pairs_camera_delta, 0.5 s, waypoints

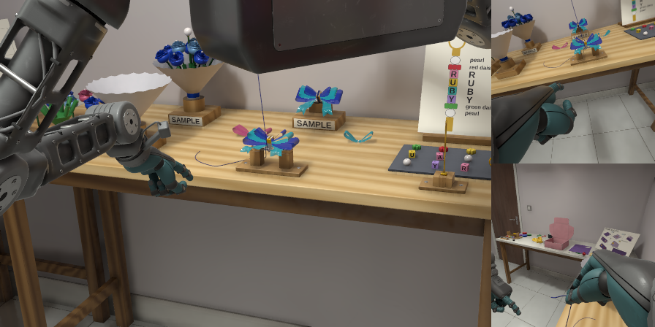R 21 -268 1467, -30 95 -12, -93 -26 25, 0, tips 15 44 126, 17 53 126, 6 44 69, -10 41 60. L -128 81 1299, 33 92 21, -14 27 -95, 0, tips 30 -82 89, 28 -146 94, 5 -41 64, -10 -38 59. Base. Camera 1348, -6 -94 -34

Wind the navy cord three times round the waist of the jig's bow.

R: position x=-2 y=-6 z=-2 thumb thumb_x=+1 thumb_y=+8 thumb_z=-2 index index_x=+1 index_y=-7 index_z=-2 middle middle_x=+0 middle_y=+1 middle_z=+0 ring ring_x=+0 ring_y=+0 ring_z=+1 | L: position x=+0 y=+0 z=+0 grip=+1 thumb thumb_x=+0 thumb_y=-1 thumb_z=-1 index index_x=+0 index_y=-1 index_z=-1 middle middle_x=+0 middle_y=+1 middle_z=+0 ring ring_x=+0 ring_y=+0 ring_z=+1 | base forward=+0 left=+0 turn_left=+0.0
